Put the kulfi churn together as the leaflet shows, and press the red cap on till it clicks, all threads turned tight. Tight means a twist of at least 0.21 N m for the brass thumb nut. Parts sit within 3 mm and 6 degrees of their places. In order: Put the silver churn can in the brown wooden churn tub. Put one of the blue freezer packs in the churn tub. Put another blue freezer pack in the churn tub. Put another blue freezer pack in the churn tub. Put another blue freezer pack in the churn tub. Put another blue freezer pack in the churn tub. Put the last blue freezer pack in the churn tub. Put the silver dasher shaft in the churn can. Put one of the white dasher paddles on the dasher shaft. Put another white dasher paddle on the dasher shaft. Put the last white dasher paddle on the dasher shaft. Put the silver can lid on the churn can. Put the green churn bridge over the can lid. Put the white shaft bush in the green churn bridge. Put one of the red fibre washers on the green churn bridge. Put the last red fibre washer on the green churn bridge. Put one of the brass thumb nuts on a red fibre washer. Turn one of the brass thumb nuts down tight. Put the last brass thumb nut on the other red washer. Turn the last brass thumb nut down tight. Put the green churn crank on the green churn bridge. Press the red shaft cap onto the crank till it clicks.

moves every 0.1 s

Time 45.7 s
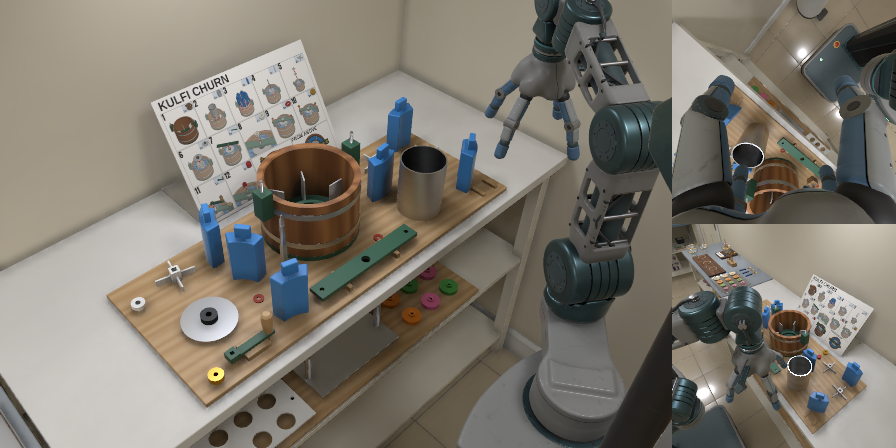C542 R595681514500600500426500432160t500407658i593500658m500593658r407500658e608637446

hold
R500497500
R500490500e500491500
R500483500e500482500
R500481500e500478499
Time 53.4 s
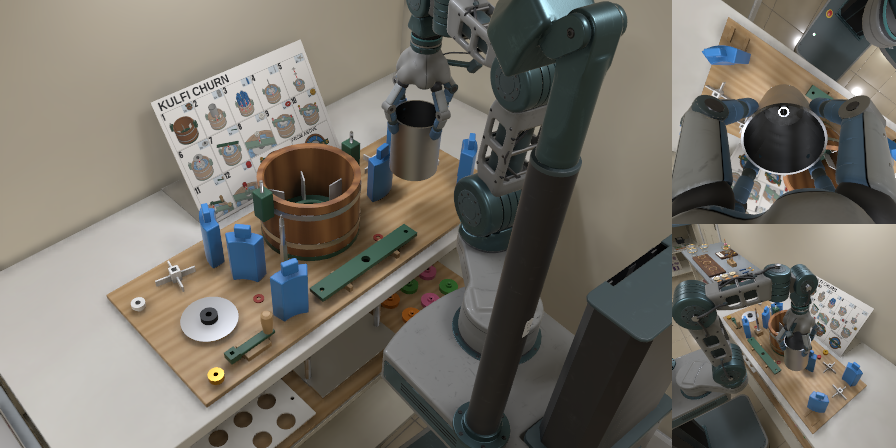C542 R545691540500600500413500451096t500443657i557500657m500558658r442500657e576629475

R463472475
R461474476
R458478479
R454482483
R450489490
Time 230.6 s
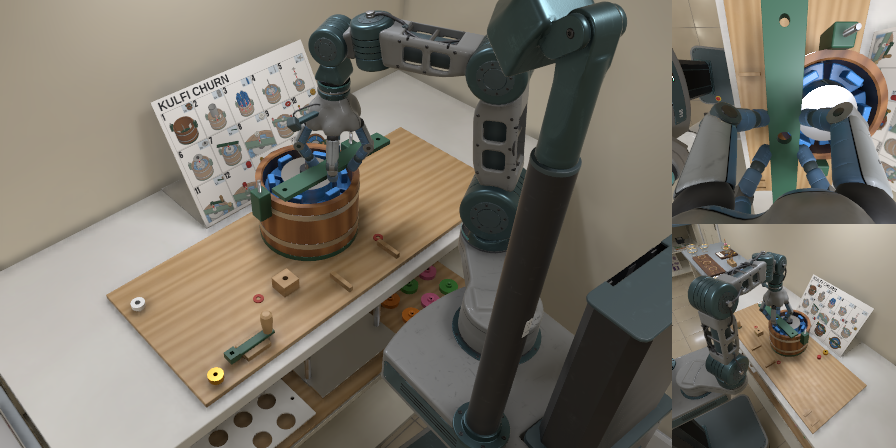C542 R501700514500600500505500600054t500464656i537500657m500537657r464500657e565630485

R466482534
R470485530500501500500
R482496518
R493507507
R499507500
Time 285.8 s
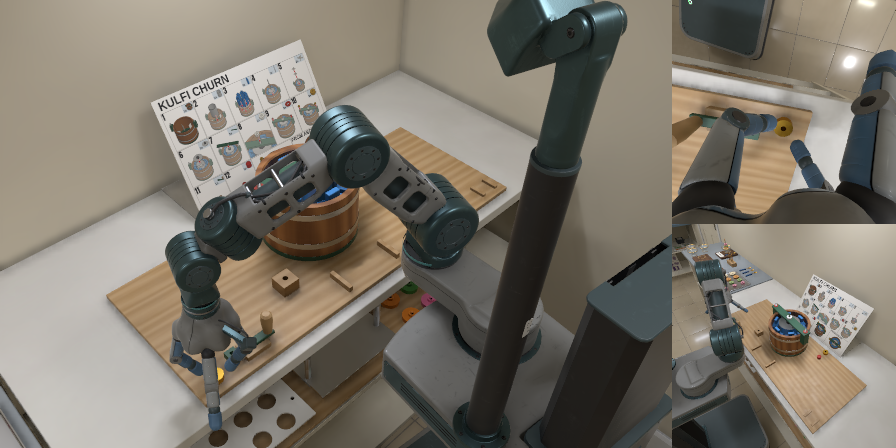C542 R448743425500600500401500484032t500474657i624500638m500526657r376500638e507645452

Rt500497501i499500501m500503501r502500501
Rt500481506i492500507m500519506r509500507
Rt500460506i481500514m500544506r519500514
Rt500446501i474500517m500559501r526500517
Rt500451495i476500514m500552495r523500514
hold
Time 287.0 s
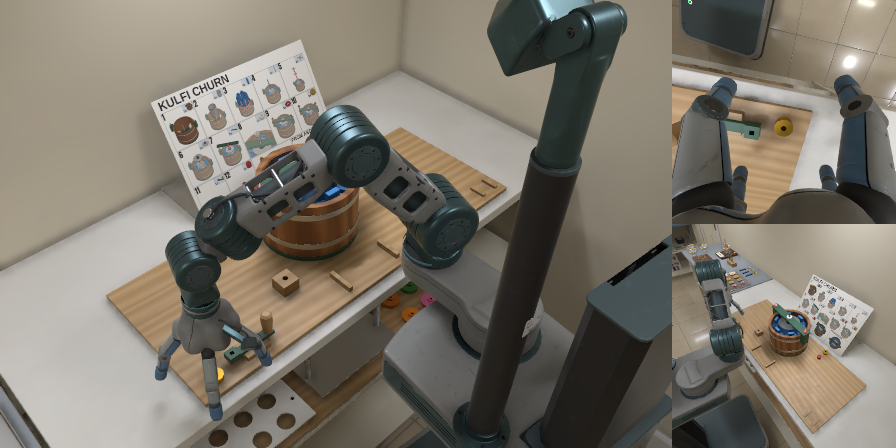C542 R448743425500600500401500485157t500414660i592500658m500590658r407500658e507645452

Rt500536504i480500506m500480505r520500506
Rt500532500i480500504m500480503r520500504
Rt500523497i480500503m500480502r520500503
Rt500519495i480500502m500480501r520500502
Rt500513495i481500501m500481500r519500501
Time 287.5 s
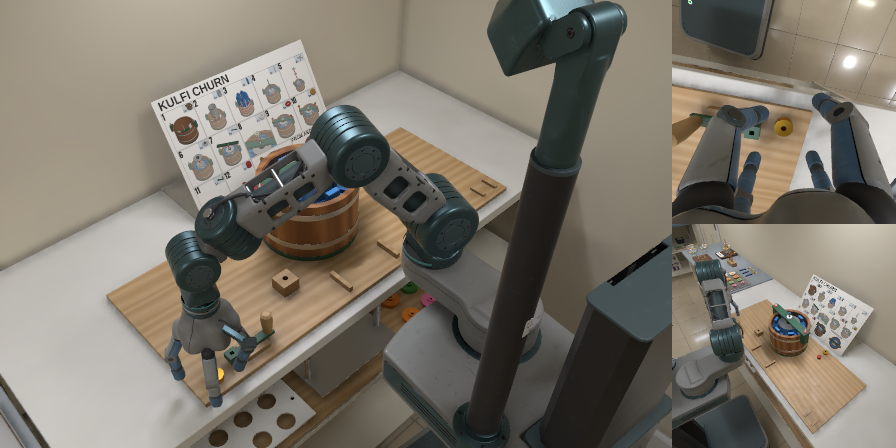C542 R448743425500600500401500485077t500462662i560500665m500558665r439500665e507645452

Rt500508496i486500500m500485499r515500500
Rt500503498i490500499m500488498r511500499
Ri494500498m500491498r508500498
Ri495500498m500493497r506500498
Ri495500498m500493498r506500498
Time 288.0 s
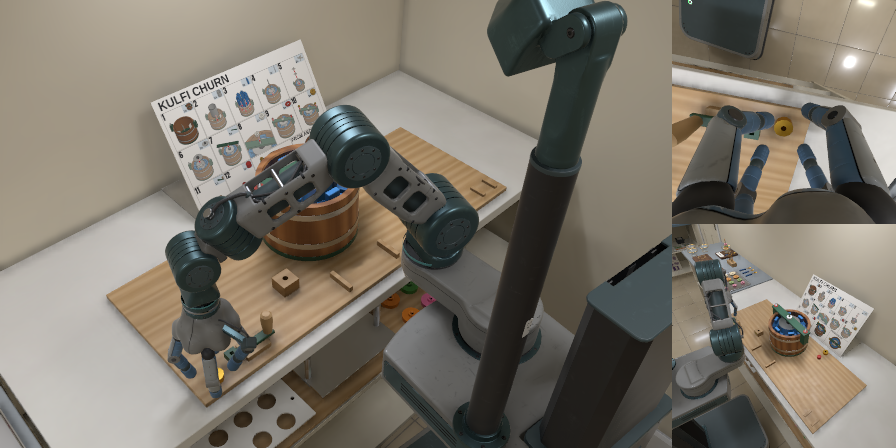C542 R448743425500600500401500485052t500469658i545500664m500540662r456500664e507645452

Ri494500498m500494497r506500498
Ri494500498m500494497r506500498
Ri494500497m500495497r506500497
R500503501i494500497m500496497r505500497
R500507501i494500497r505500497
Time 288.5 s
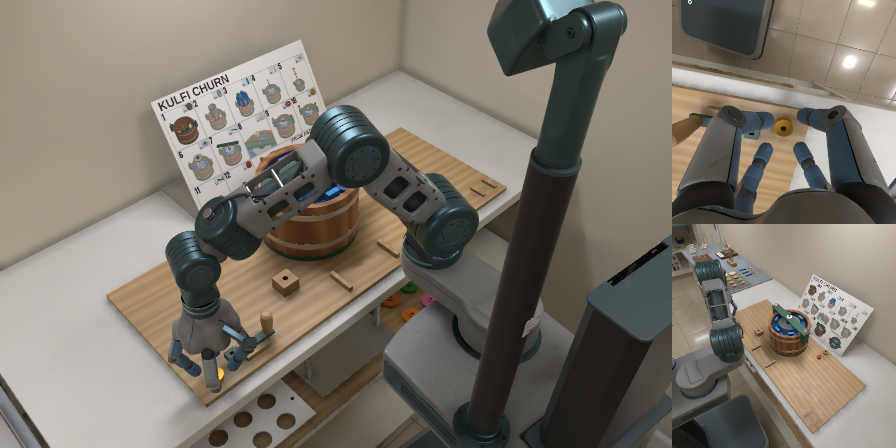C542 R448744425500600500401500484043t500469658i536500661m500532658r464500660e507645452

R499512501i494500497r505500497
R499515501i496500498
R500514501
R500510501
R500504500
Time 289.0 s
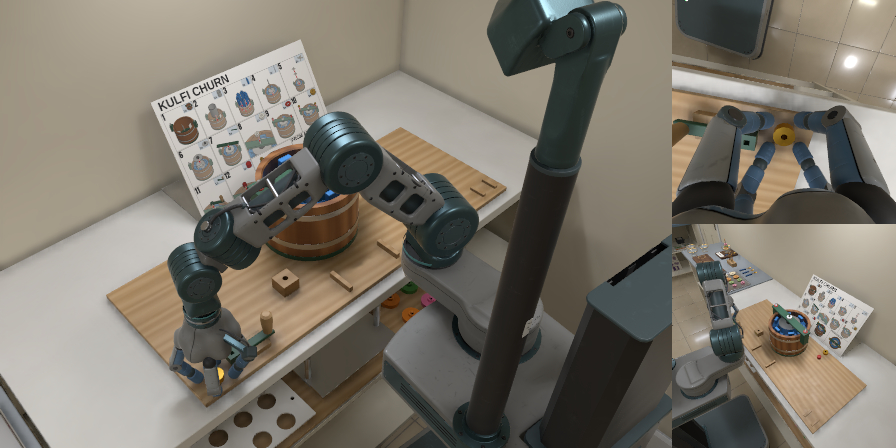C542 R448750426500600500401500485042t500469658i531500658m500531657r469500658e504647451

hold
hold
R501500500t500513500i487500500m500489501r512500500
hold
Rt500508500i492500500m500489500r511500500
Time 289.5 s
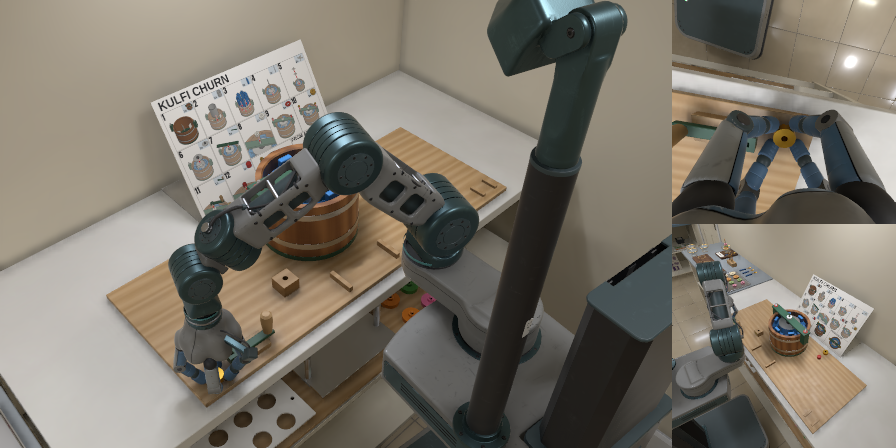C542 R448751426500600500401500484026t500479659i522500659m500524659r477500658e504647451

Rt500502499i497500499m500498499r502500499
Rt500510495i486500493m500486493r514500493
Rt500517491i475500486m500475486r524500486
Rt500522487i468500480m500468480r531500480
Rt500524486i465500477m500464477r535500477
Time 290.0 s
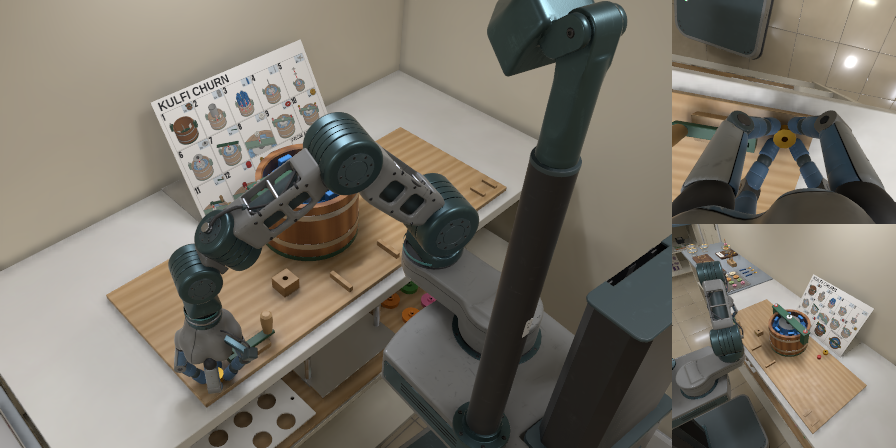C542 R448751426500600500401500485022t500481657i521500657m500522657r479500657e504647451

Rt500526484i462500473m500461473r538500474
Rt500528483i458500469m500458469r541500470
Rt500528482i458500468m500457468r542500469
R500499500i458500467m500457467r542500468
R500493500
R500486502500497500500
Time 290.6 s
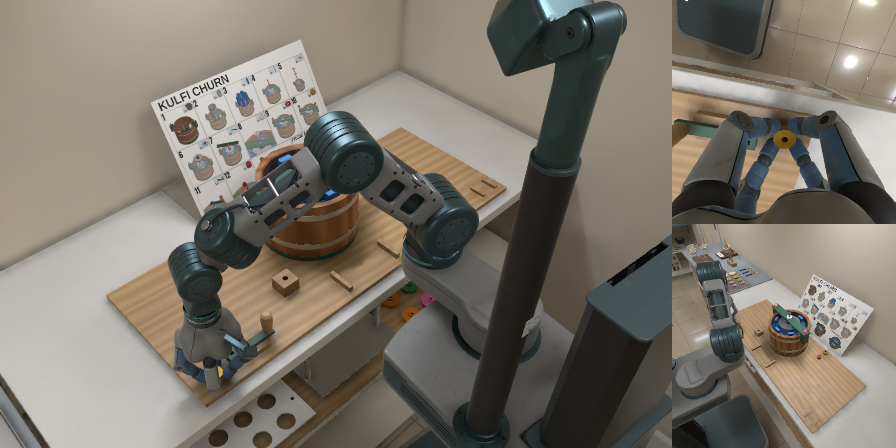C542 R448750426500600500401500484022t500481656i520500657m500522657r479500657e505647451

R502477512500487500500t500529481i457500467m500456466r543500467
R504470524500476500500
R507468535500468500500
R509468542500464500500
R509469545500463500500
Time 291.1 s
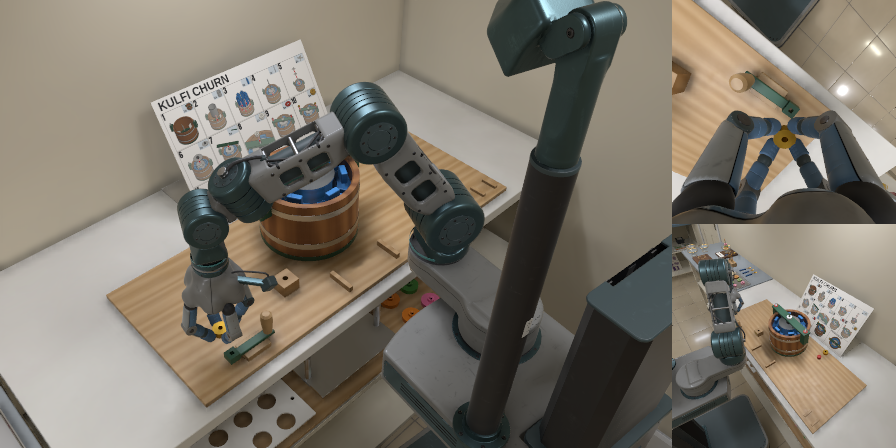C542 R451733442500600500422499438022t500481656i520500657m500522657r479500657e514640461

R509469546501463500500
R508469545501463500500
R508469545501463499500
R508470545501463499500
R509470545500463500500
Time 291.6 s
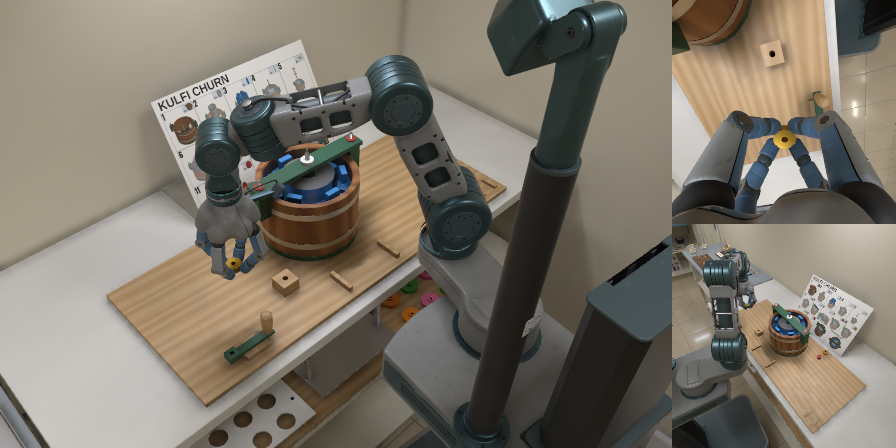C542 R456717466500600500479500402022t500481656i520500657m500522657r479500657e525636472

R509469545500463500500
R509469546501462500500
R508470545501462500500
R508469545501463499500
R508469546501463499500
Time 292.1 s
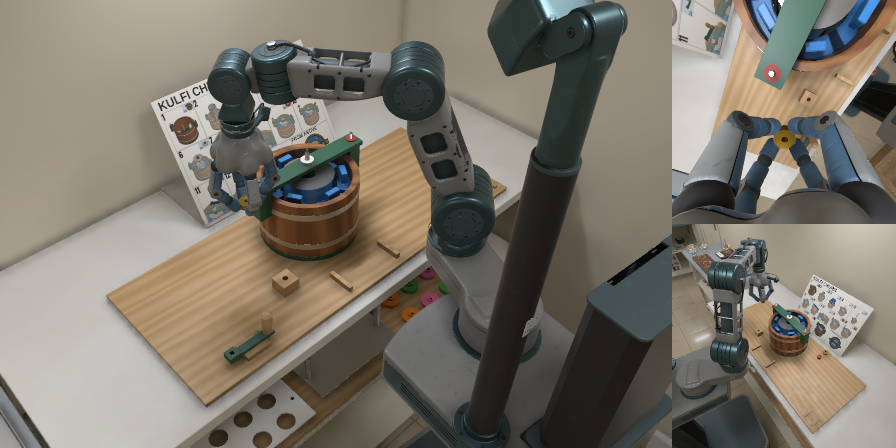C542 R461700490500600500546500411022t500481656i520500657m500522657r479500657e532634480

R508470544500463500500e502505517
R507474539500467500500
R507479535500471500500e497500510
R503491522500478500500e497498504
R500504508500486500500e499503508
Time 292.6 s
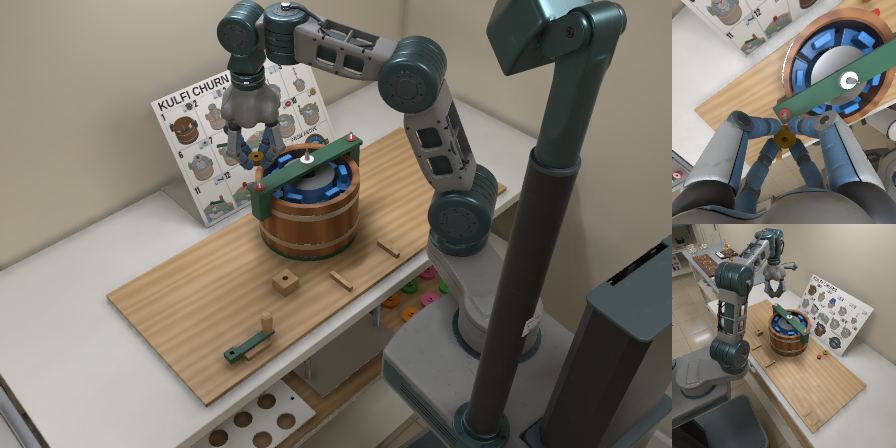C542 R464691507500600500584500446022t500481656i520500657m500522657r479500657e533635486

R500507502500494500500e500507510
R501504502
R500502499t500528482m500456465r543501467
hold
hold
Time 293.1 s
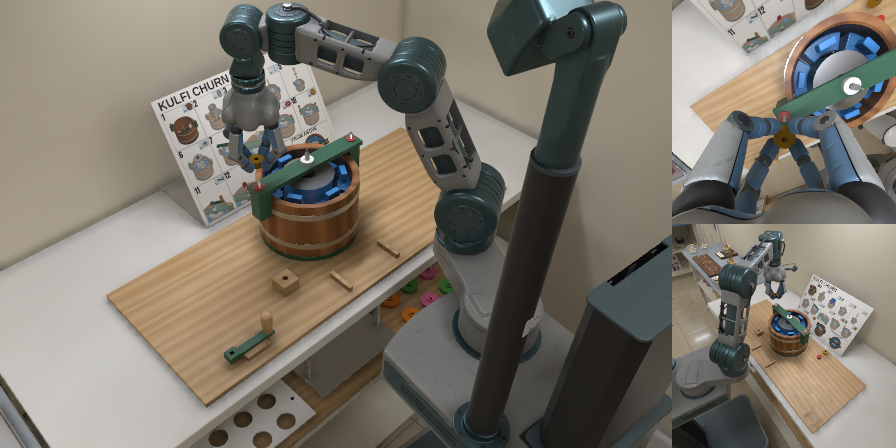C542 R464692508500600500585500448022t500481656i520500657m500522657r479500657e533637489

hold
R500506500e500506506
R500512500e500512511
R501518502
R501521501
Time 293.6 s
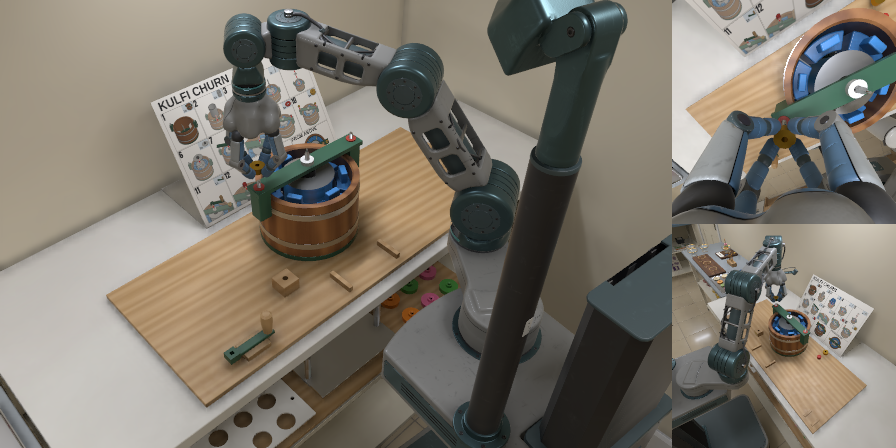C542 R464697508500600500585500448022t500481656i520500657m500522657r479500657e533641492

R501519499
R501513500
R501507500
hold
hold
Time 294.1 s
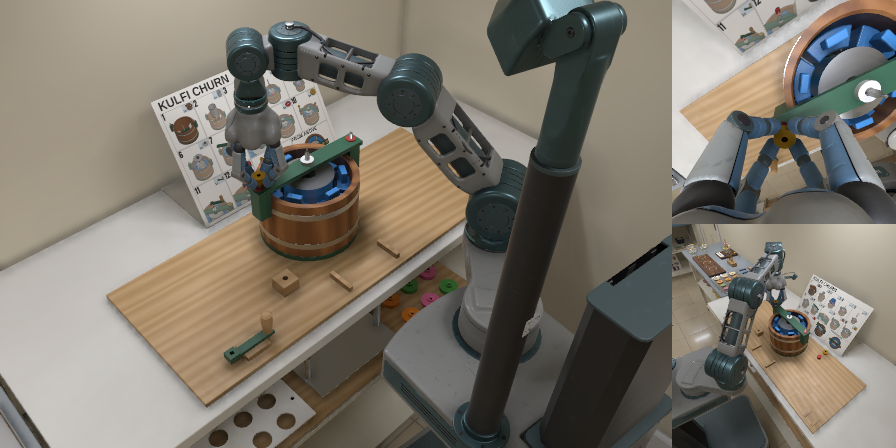C542 R464703508500600500585500448022t500481656i520500657m500522657r479500657e533647494

hold
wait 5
R501502500
R501505500
hold
hold
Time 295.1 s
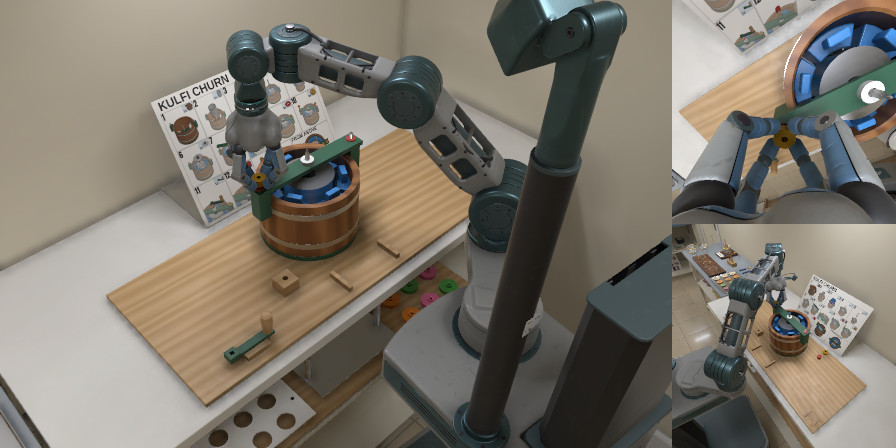C542 R464704508500600500585500448022t500481657i520500657m500522657r479500657e533648494

hold
R501500501500512500500
R501500501500526500500
R502500501500541500500
R502500501500551500500
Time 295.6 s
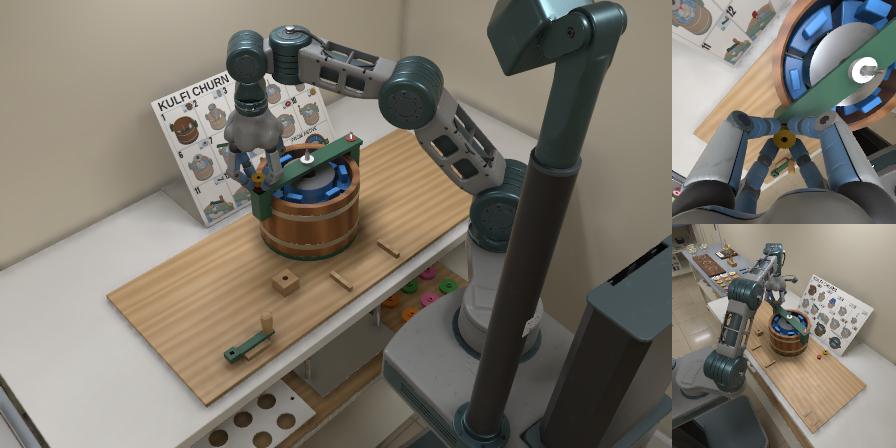C542 R464704508500600500563500422022t500481657i520500657m500522657r479500657e534648493

R502500501500554500500
R502500500500553500500t500528483i457501467m500456465r543501466
R502500500500551499500
R501500500500550499500
R501500500500551500500
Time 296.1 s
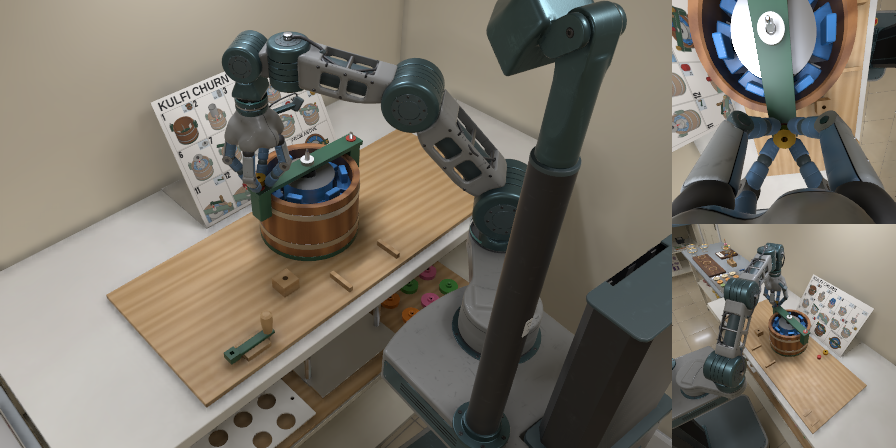C542 R465704508500600500473500404022t500481657i520500657m500522657r479500657e534647490

R502500500500554500500
R501500500500557500500
R501501500500558500500e503493501
R501500500501558500500
R501500500500559500500e504484503
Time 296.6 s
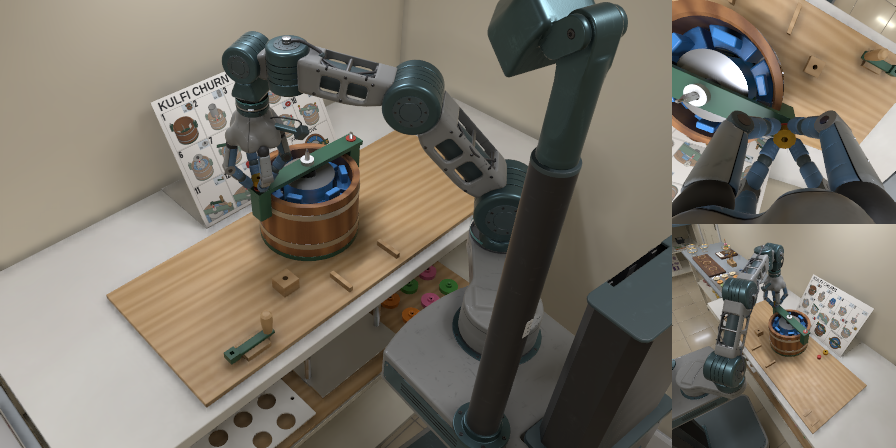C542 R465704508500600501404500474022t500481657i520500657m500522657r479500657e534647489

R501500500499559500500e504485504
R501500500499558500500
R500500500500558500500
R500500500500558500500
R500500500500558500500
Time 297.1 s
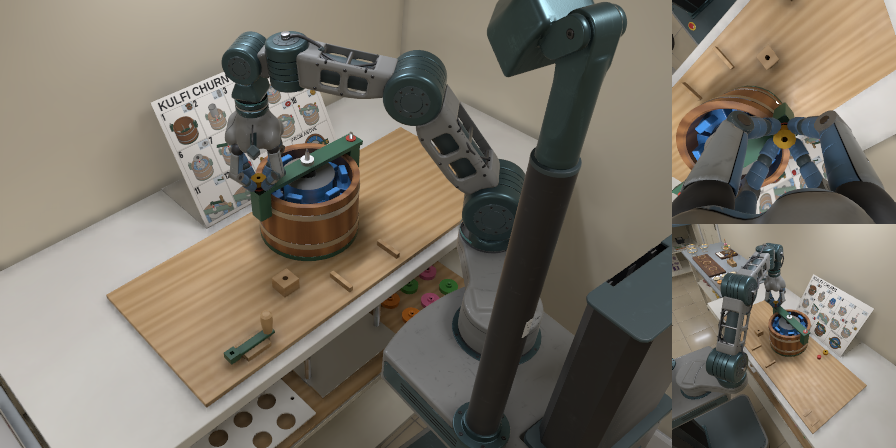C542 R465704507500600501431500572022t500481657i520500657m500522657r479500657e535643489

R500500501500558500500e499501501
R500500501500559500500e500500501
R500501501500559501500e500500501
R500500501500558500500
R500500501499558500500e501501502
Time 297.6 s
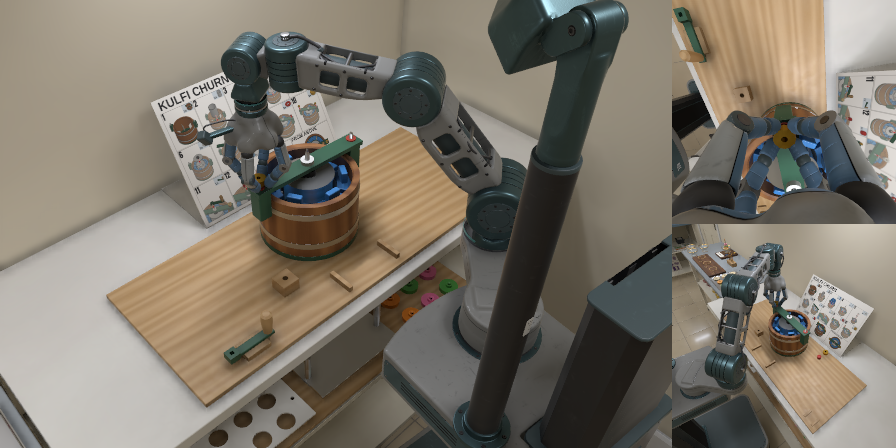C542 R464704507500600501531499595022t500481657i520500657m500522657r479500657e534644489

R501501501500558501500
R501500501500558501500
R501500501500556500500e499512503
R501500502500551500500e497517499
R501501501500546500500
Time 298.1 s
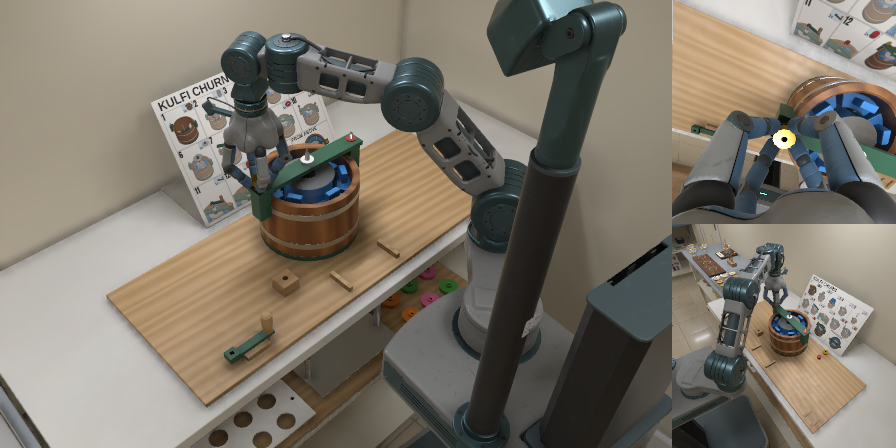C542 R464704508500600500597500523022t500481657i520500657m500521657r479500657e534647490

R501501501500532500500
R501500501500514500500
hold
R501500501500500500500
hold
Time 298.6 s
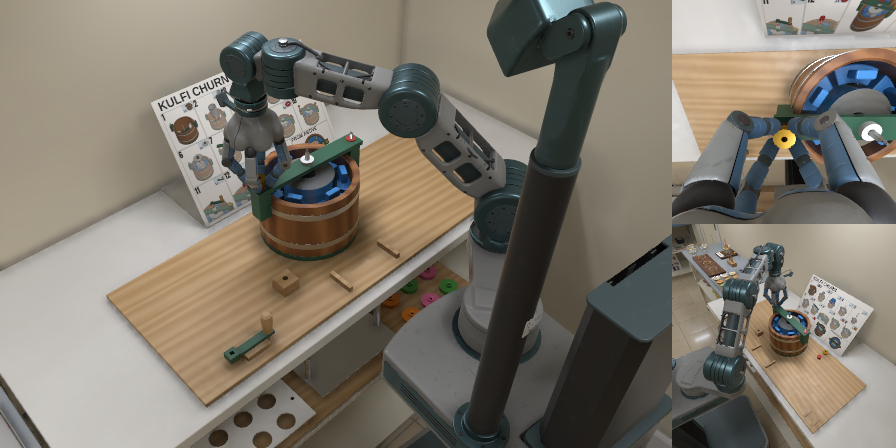C542 R464704508500600500600500493022t500481657i520500657m500521657r479500657e533648489

hold
R501501501500497500500t500520489i467501479m500466478r533501479e498499498
R501501501500493500500t500506497i490500495m500489495r510500495e497498497
R501501501500486500500t500499500i501500500m500501500r499500500
R501501500500477500500t500497500i503500500m500503500r497500500
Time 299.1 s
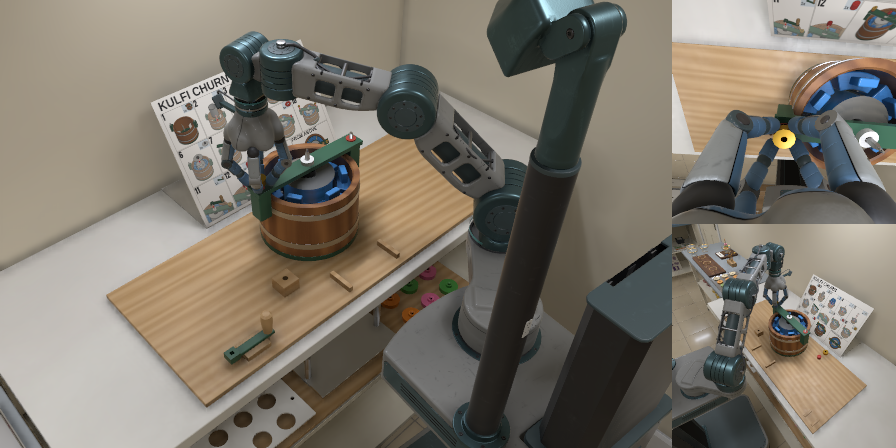C542 R464704508500600500600500507025t500478657i522500657m500523657r477500657e532649488

R501501500500461500500t500495500i506500500m500505500r495500500
R500500500500446500500t500494500i507500500m500506500r495500500
R500499499500439500500t500494500i505500500m500504500r495500500
R500499499500438500500t500497500r498500500e502497500
R500499500500439500500
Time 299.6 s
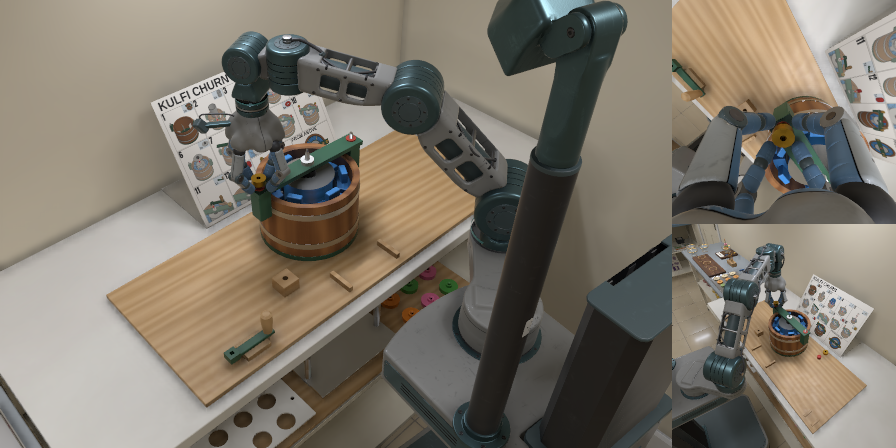C542 R465705508500600500558500582038t500471657i528500657m500528657r471500657e534648490

R499499499500440500500t500501500r501500500e499500501
R500500500500441500500
R500500500500441500500
R501500500500441500500
R501501500500441500500
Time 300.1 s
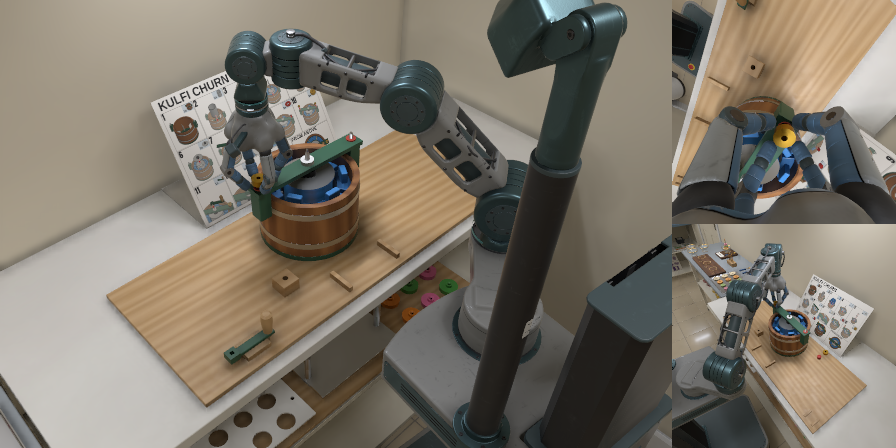C542 R465704508500600500453500588037t500472657i528500657m500528657r472500657e534649492

R500501500500440500500
R500500500500440500500
R500500500499440499500
R500501500499440499500
R500501500500440500500
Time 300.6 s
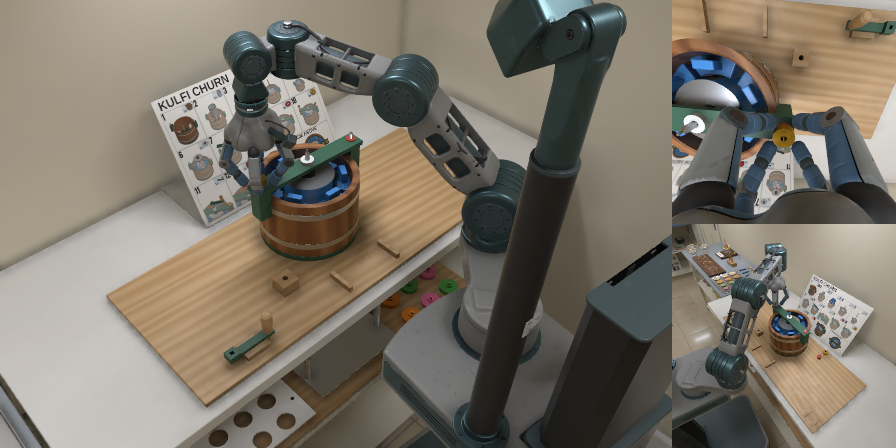C542 R464704508500600500401500486037t500472657i528500657m500528657r472500657e532648496

R501500500500440500500
R501500500500440499500
R500501500500440499500
R500501500500441500500
R500500500500441500500e492499503
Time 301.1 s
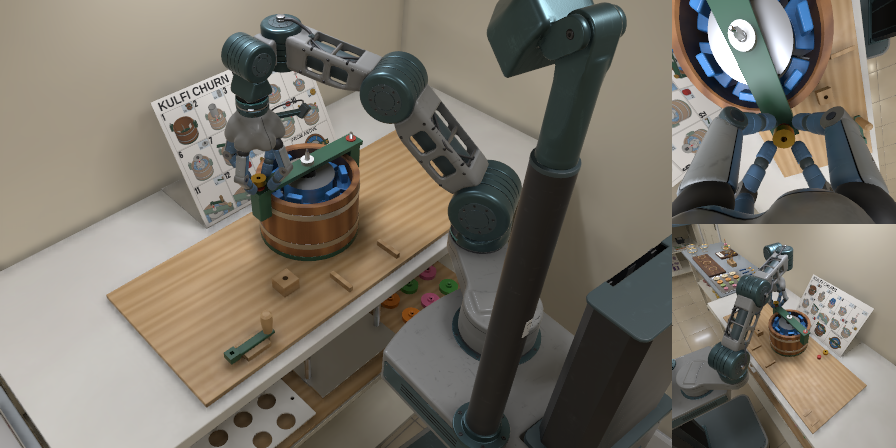C542 R465704508499600500459500409037t500472657i528500657m500528657r472500657e527648499

R500500500500440499500e497499500
R500500500500440499500e500499499
R500499500500440500500e499501500
R500499500500442501500e502499500
R500500500500462500500
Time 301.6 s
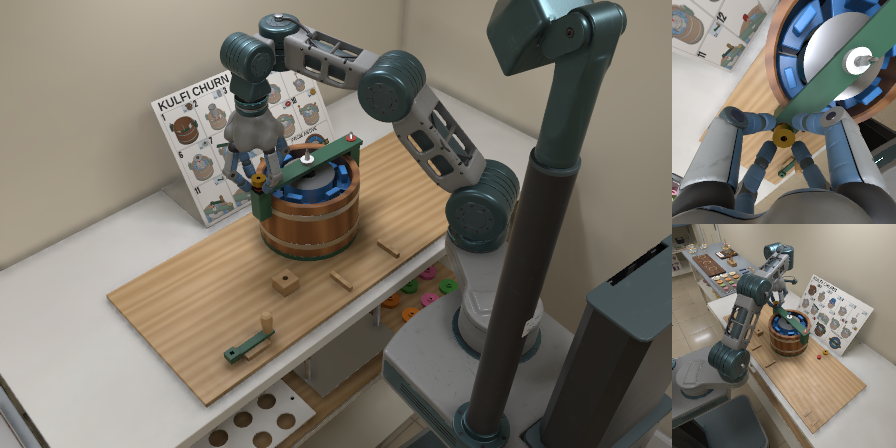C542 R465704508500600500568500427037t500472657i528500657m500528657r472500657e526648499

R501500500501485500500
hold
hold
hold
R500499500500503500500t500509500i495500500m500490500r505500500
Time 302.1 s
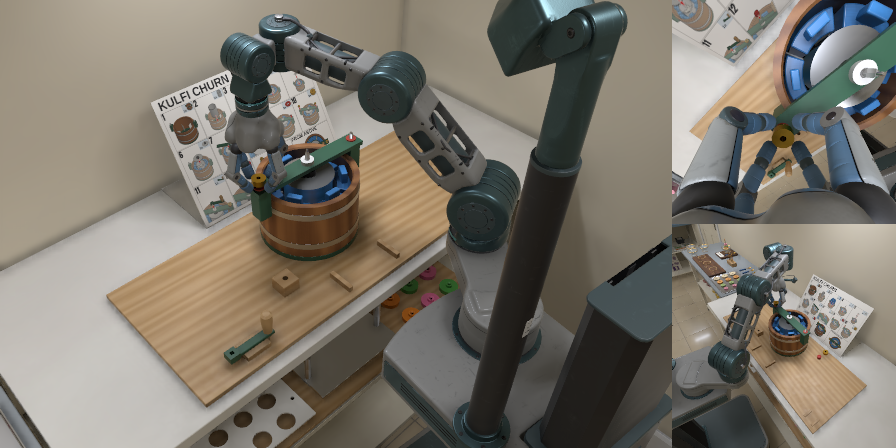C542 R465704508500600501572500430037t500472657i528500657m500528657r472500657e526648499

R500499500500506500500
R500500500500513500500t500505500m500496500r505500500
R500500500499523500500t500499500i495500500r505500500
R500500500500539500500i495500500r505500500
R500500500500552500500t500502500i498500500m500499500r501500500
